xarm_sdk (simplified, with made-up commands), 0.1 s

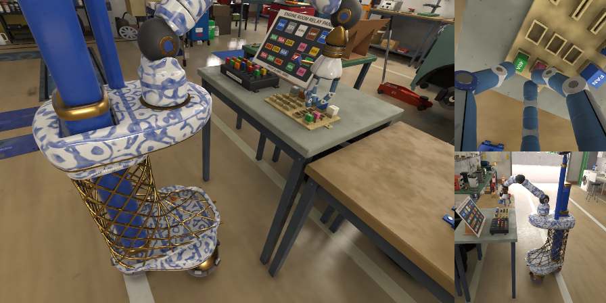R 495 -240 935, 0 1 -100, 100 1 0, 16, tips 0 -29 147, 8 5 147, -9 5 147. Base. Camera -129 -655 1254, 44 64 -63, 85 -52 7
arm.set_servo_cartesian([495.0, -239.7, 935.3, 179.9, -0.5, 90.5])
arm.set_gripper_position(97)
arm.move_thumb(0.0, -28.6, 147.0)
arm.move_index(8.2, 5.2, 146.5)
arm.move_middle(-8.6, 5.3, 147.0)
base.move(0.0, 0.0, 0.0)

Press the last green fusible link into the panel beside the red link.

arm.set_servo_cartesian([493.4, -247.4, 911.0, 179.7, -0.2, 90.5])
arm.set_gripper_position(98)
arm.move_thumb(0.0, -28.7, 147.0)
arm.move_index(8.1, 5.2, 146.5)
arm.move_middle(-8.3, 5.2, 146.9)
base.move(0.1, 0.0, 0.0)
